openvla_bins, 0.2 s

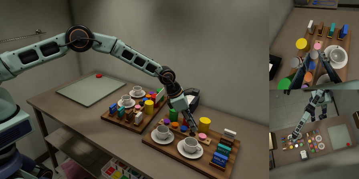R 268 161 831, 51 78 36, -12 48 -87, 34. Base. Camera 1424, -1 -87 -49

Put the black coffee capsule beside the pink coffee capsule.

128 133 130 128 128 128 59 128 128 128
